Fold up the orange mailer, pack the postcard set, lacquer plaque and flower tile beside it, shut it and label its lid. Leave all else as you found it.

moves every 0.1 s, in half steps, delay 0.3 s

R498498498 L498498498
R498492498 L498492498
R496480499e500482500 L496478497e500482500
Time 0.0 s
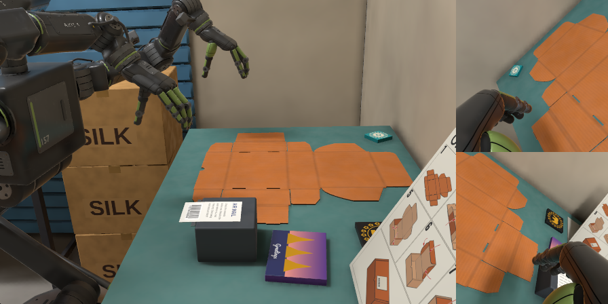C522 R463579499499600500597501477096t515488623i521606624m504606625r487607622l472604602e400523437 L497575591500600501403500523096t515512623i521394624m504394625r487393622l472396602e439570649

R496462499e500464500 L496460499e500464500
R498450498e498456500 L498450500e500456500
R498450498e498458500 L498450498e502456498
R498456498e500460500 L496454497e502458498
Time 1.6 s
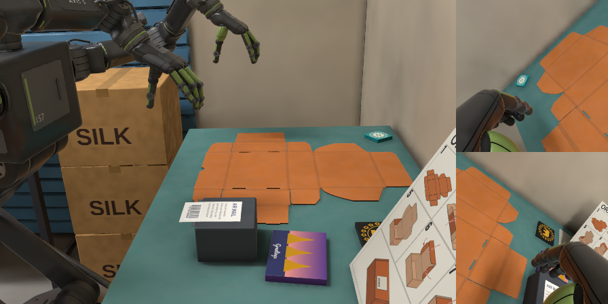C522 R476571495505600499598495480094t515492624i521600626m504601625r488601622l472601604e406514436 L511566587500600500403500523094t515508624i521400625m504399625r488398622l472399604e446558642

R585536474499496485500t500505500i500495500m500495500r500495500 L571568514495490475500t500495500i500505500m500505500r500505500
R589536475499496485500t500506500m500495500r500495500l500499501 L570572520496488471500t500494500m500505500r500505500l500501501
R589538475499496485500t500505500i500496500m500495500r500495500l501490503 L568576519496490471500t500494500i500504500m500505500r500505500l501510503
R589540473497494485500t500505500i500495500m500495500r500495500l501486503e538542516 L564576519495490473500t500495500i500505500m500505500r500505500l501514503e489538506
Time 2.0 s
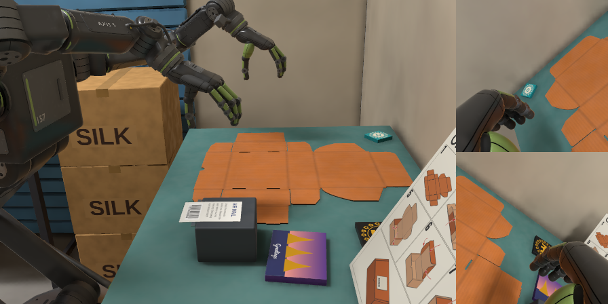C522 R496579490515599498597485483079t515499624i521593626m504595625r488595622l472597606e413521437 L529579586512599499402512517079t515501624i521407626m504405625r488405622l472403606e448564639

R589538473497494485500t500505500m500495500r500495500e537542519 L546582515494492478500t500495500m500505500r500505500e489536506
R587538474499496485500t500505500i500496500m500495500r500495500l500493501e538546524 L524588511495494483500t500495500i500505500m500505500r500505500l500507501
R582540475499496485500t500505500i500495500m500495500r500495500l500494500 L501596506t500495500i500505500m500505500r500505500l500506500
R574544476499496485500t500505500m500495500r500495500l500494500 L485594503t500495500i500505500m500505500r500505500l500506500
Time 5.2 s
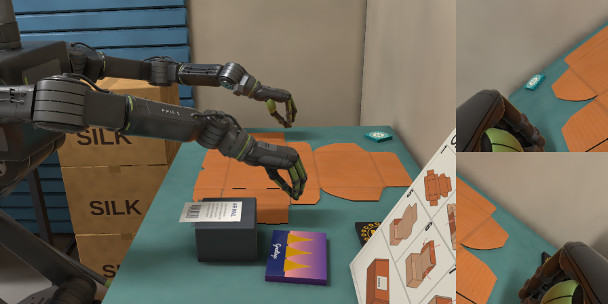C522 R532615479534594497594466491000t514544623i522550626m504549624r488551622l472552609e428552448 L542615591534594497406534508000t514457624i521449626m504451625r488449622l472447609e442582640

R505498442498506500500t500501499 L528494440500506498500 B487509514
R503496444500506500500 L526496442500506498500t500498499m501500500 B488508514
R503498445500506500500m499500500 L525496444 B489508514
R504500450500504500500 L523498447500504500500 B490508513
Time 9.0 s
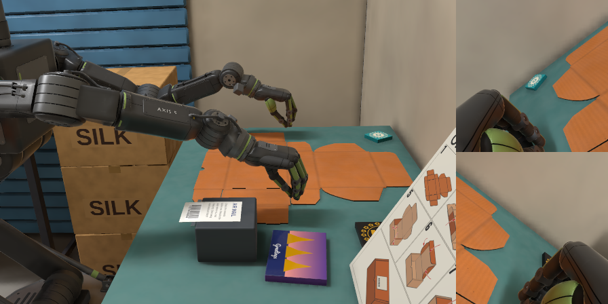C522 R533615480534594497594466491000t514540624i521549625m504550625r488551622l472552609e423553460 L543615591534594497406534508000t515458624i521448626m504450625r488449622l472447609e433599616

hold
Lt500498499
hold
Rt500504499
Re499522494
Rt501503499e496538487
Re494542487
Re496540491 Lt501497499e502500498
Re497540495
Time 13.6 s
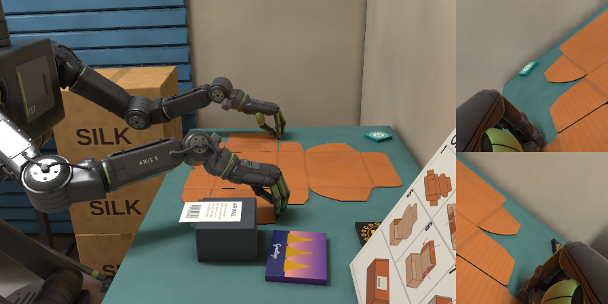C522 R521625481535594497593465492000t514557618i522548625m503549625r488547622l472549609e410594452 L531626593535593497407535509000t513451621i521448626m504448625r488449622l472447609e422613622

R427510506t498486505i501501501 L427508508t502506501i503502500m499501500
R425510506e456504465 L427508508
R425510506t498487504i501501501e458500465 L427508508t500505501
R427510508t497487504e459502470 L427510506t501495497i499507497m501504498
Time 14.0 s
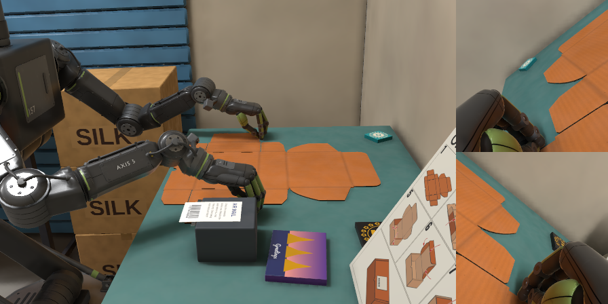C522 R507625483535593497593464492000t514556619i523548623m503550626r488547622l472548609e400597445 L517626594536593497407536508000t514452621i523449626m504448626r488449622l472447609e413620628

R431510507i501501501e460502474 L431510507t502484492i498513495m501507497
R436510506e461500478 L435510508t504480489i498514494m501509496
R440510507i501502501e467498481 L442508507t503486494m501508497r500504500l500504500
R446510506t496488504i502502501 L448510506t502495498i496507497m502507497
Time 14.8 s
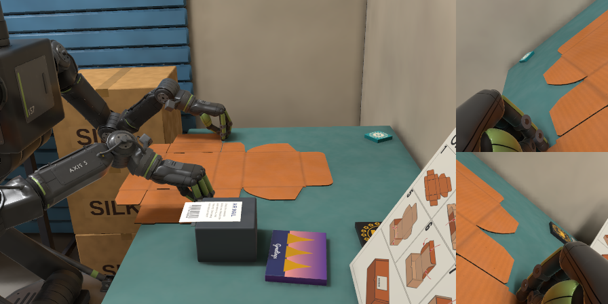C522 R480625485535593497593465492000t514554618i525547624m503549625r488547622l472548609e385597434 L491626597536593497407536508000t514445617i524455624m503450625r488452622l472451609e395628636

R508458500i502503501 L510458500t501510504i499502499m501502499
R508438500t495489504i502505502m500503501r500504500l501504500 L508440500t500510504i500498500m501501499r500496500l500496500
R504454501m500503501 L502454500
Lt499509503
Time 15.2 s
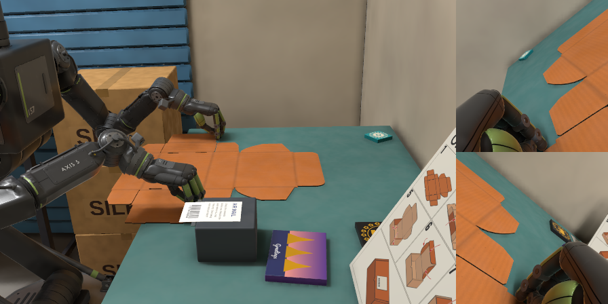C522 R478623485534594497594466492000t515552618i525547624m503547625r488547622l472548609e386595434 L489623597534594497406534508000t514447618i522452625m503450626r488453622l472451609e398627636

Lt499510503i501498501m500501500
Lt498510503
R498498500 Lt498510503i502497501
Lt498510502
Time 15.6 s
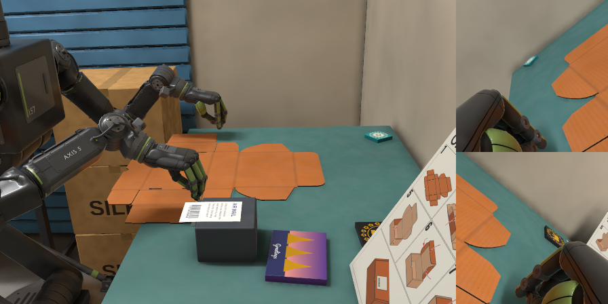C522 R480616485534594497594466492000t515552618i527551626m504547624r488551622l473552609e387593434 L490616597534594497406534508000t514448618i523452625m504450625r488449622l472447609e401625636

R498498502t495490503 L500498502t497510502i502496501
L499498504
hold
Lt496509502i502494502
hold
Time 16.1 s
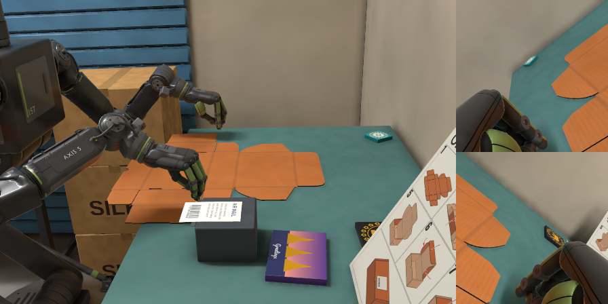C522 R479616485534594497594466492000t515551618i527551626m504547624r488551622l473552609e387593434 L490616597534594497406534508000t514450616i524453624m503452625r488449622l472447609e401625636

Li503494502
Rt498492503i501506501m499503502
Rt516501499i504526504m498519507r499506502l499502500
Rt535514489i505554498m495554509r496531506l495510502
Rt541532474i506570481m498585490r495565496l487537498
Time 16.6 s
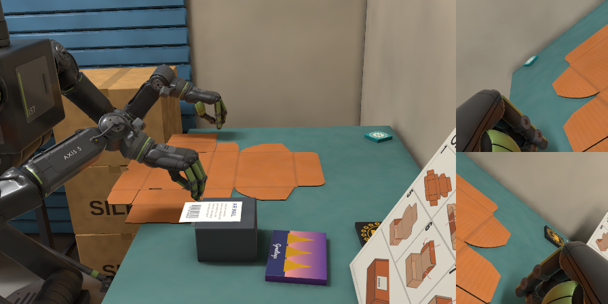C522 R479616485534594497594466492000t515551618i527552626m504547624r488551622l473552609e387593434 L490616597534594497406534508000t514452616i526450626m504453624r488449622l472447609e401625636

Rt525542463i502561471m501577476r496576479l487556486 Li499500500
Rt505538465i500537474m505548472r499554475l493554476 Li498501500
Rt497524476i496515486m504521482r501524484l498531479 Lt495506503m500498501
Rt494511491i495505494r500510491l501512489
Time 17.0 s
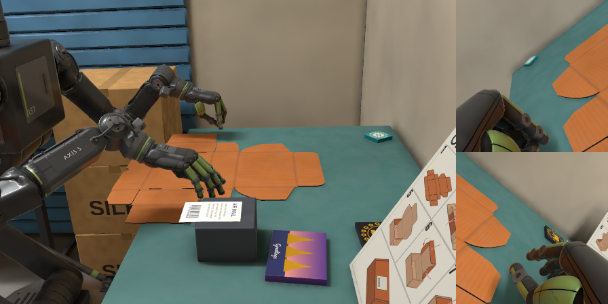C522 R479616485534594497594466492037t559578596i534627612m500632621r482615620l460590608e387593434 L490616597534594497406534508000t515453616i526448626m504453624r488449622l472447609e401625636

Rt498504497i496504496r500507493l502503496 Li500501500
R484502517500492498500t498502500m500503497 L506484501m500498500
R460510547500476498500t500501502m500501499 L520456500498500502500
R442514568501466496500t497501502i500502497m500501498 L530444502489500504500
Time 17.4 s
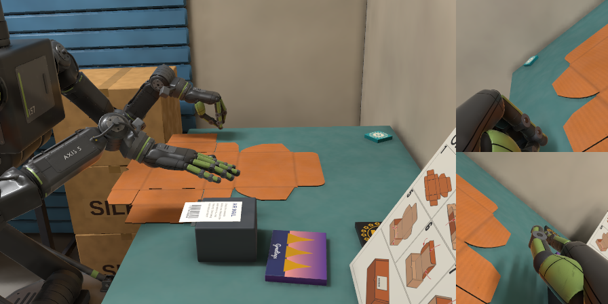C522 R479616485534594497594466492029t555602573i529641600m504652605r482642600l460620589e387593434 L490616597534594497406534508000t515453617i525448626m504453624r488449622l472447609e401625636

R435516573501464496500t498501501i499502498e474498487 L532452504476500508500
R435516573501462496500t497501500m500500499 L529468508463500513500i499501500
R437516573503462496500t499501500m500499500 L529482510454500517500
R439516572503462496500t500501500m500499500 L528490512449500519500
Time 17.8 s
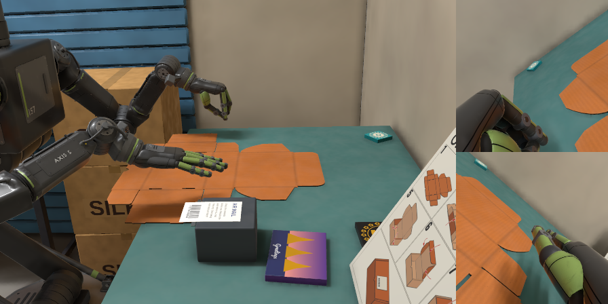C522 R469619498536593505592463512028t553604574i528643597m504651605r483645598l461620589e382594432 L496607597531594488405532505000t515453617i525448626m504453624r488449622l472447609e410620634

R439514572501462496500t501500500i500499500m500504495 L526492513448500518500i499502500
R437516573500462498500t503499500 L526492513448498518500
R437516573502462498500i500499501 L528492512448498518500
R445520565503466496500 L527494509448500518500
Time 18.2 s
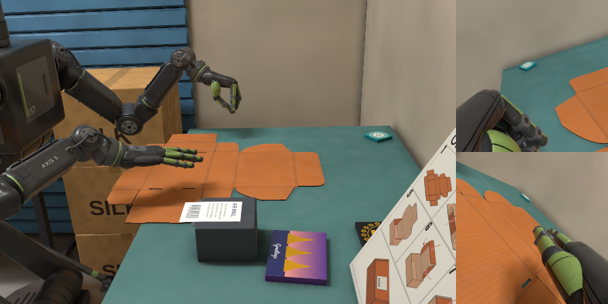C522 R455623514536592516584460537026t553605574i527645596m504648609r483645598l461620589e379595431 L502604598518587454402518496000t515453617i525449626m504453624r488449622l472447609e414618630

R455530550502474498500 L526494511448498516500t495505503
R469542533500482498500 L527496509448498518500t495513503i500499500m500497501
R484552517 L527496509449500519500
R493552507500498500500 L525498507450500517500t495513503
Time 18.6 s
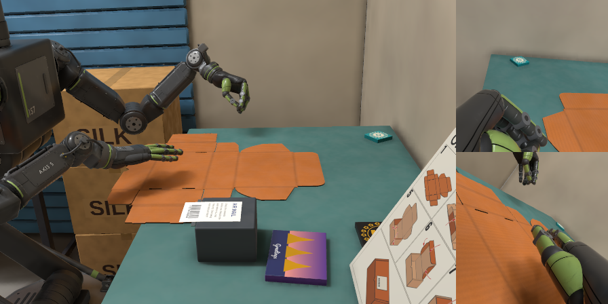C522 R443628528533591526572458556028t555604574i527644597m504650606r483645598l461620589e378599432 L508602599508564423400501491000t515453617i524449626m504453624r488449622l472447609e418616627

R498540502 L522500502451502513500t498507502i499500500
R500528500 L520506494455508503500t501503502
R498522498 L516514483457516490500t502505502i499501500
R498516500 L511520476463518479500t503493499i498506498m500502499
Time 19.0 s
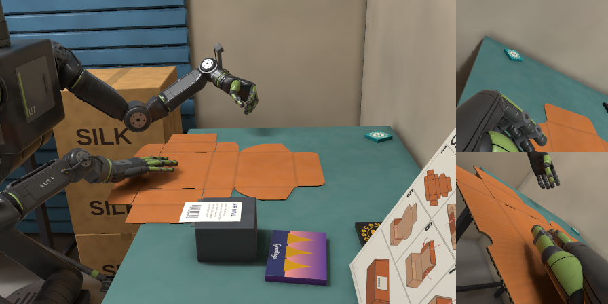C522 R441638531532591527569458559028t555604574i527644597m504650606r483645598l461620589e375604435 L513601599501530405401485495002t510466620i524448626m504450625r488449622l472447609e422613623

R498514498m501502497 L509520473470518476500t504480494i498512495m501505497
R498512498500500502500l499502497 L507520473474518475500t505473489i497515493m501507496
R502514498497500495500l499502497 L503512482483512482500t503481492i497510495
R506518499496500487500t501500500m501497502l499502497 L501504494t502492497i499506498m500503499
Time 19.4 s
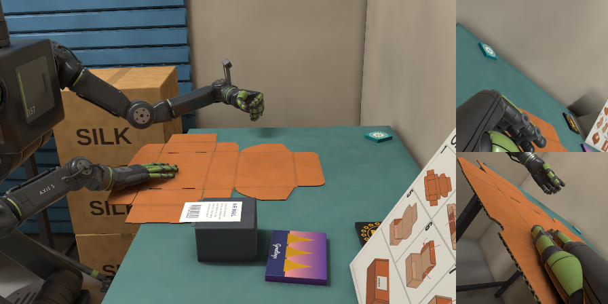C522 R441641531534590528568456558030t555604574i527644596m504653602r483645597l461621588e373606435 L516604594489503401401498511000t513461620i522454624m504452624r488449622l472447609e426609620

R511522498496500477500i499499501m501500498 Lt502500501i503502500m499501500
R515524499494500466500t499500501m501500498l499502496 L498500502502500500500t501508504i504496502m499498502
R519524498494500460500t499500501i500499502m501500497l499502496 Lt500505503m500498501
R523522498494500458500m502500497l499502496
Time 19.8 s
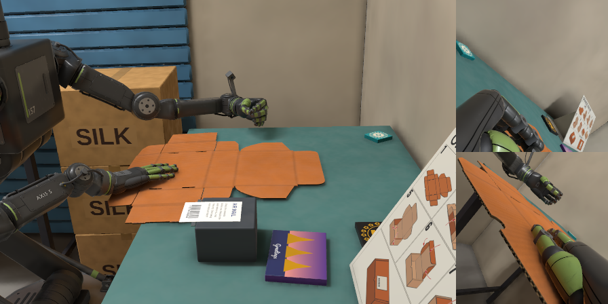C522 R443643531544585528562448559030t556604574i527644596m504653602r483645597l461621587e368609437 L516605592484496401402507516000t513458620i522453625m504451624r488449622l472447609e430604620

R523518498493502462500l499502496 Lt501499501i500498501
R518516500494502466500t500499501i500496504l499502495
R516512499495502475500t501499501m500501500r500499501l499503494
R511510498495502485500t500499501i500497503m499501501l500503493 Lt501498500i499500500
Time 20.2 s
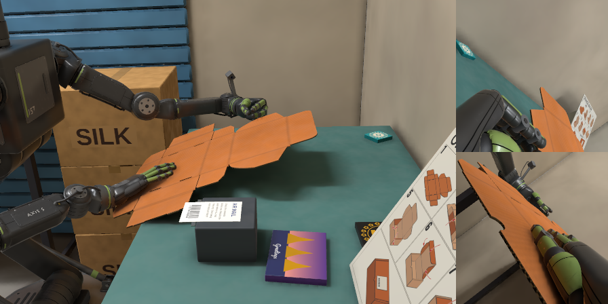C522 R449646530568568526544433560030t556604574i527645596m505654599r482646597l460622586e354622447 L516606592483497401402507516000t513463623i522450626m504449625r488449622l472447609e430604620

R507508497496502491500i501498502m499500502l500503495 Lt501497501
Rm499498503l501499500
Rr501498502l500498503 Lt501497501
Rt499500501i502497503 Lt501496499i499503499m500502500
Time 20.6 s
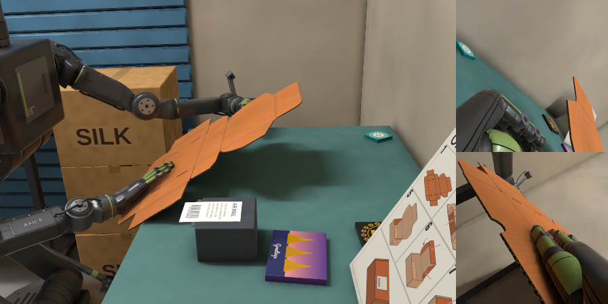C522 R451647530578558525534428561031t555604575i526644596m505655600r482646596l460625581e346629459 L516606592483497401402507516000t514461624i522449626m504449625r488449622l472447609e430604620

Rr501498503l500499503 Lt502487495i499508497m500504498
Ri502497503m500498503r501498503 Lt503484494i499510496m500505498
Rt501500500i502497504 L500498498t502490496i499507497m500503498
Rt502499500i502496504r501498502 Lt501497499i500503499m500501500
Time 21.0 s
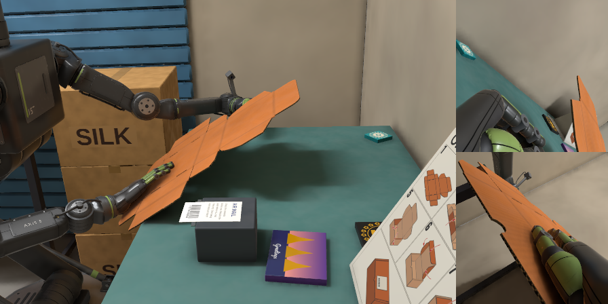C522 R451647530578557525534428561030t554604575i526644596m504654600r482646596l460624584e345629459 L516606592483497401402507516000t514458624i521449626m504450625r488449622l472447609e430604620

Lt501499499i500502499
Rr501498502
Ri501496504 Lm500501499
Rt500500501
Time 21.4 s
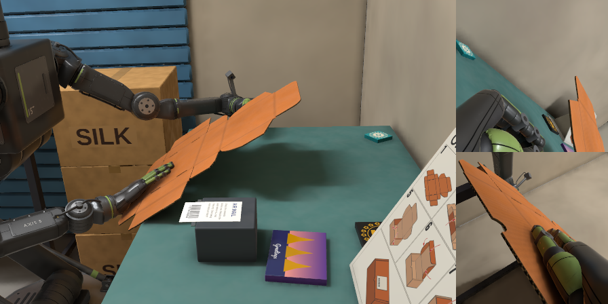C522 R451647530578557525533428561030t555604574i527643596m505654601r482645597l460623585e345630459 L516606592483497401402507516000t514459624i521449626m504450626r488449622l472447609e430604620

Rt502499500i501496505 L498498487
R505508497m500498502 L497496463500500498500
R506510499 L493496440498500498500
Rt500500501i501496504m500497503r501498502 L493496429498500498500
Rt503499501 L493498429499500496500
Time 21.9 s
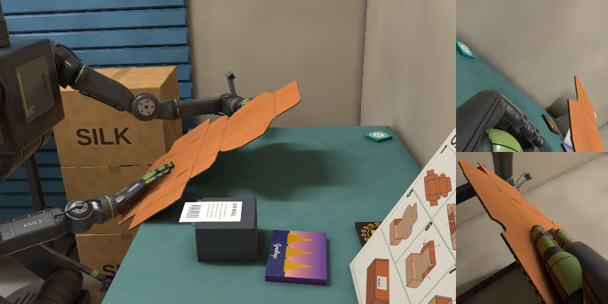C522 R451647530578557525533428561030t555604574i527644596m505654601r482645597l460623585e345630459 L516605588483497401402507516000t514459623i521449625m504451625r488449622l472447609e429606617

Rt500500501m499497503 L495496432t501497500i499503499
Rt500499500i500496505 L493486444499500485500
Rt501499500r501498503 L491460472498500457500
R507510497497502506500t500499501m501497503 L486442487497500432500i500503499
